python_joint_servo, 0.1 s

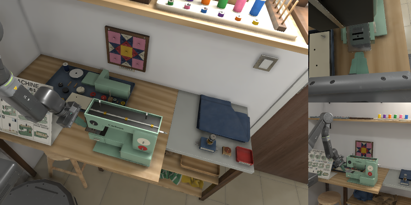R joints 32 48 121 -122 24 1, 414 -276 89, 14 -50 -85, -99 1 -17, 0. Torso joints 526. Base. Camera -12 -622 892, 64 5 -77, 22 -97 12
arm.servo_j([0.566, 0.831, 2.116, -2.137, 0.424, 0.021])
arm.gripper.move(0.000)
torso.move(0.526)
base.move(0.000, 0.000, 0.000)

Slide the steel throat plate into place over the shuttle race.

arm.servo_j([0.570, 0.841, 2.116, -2.171, 0.459, 0.050])
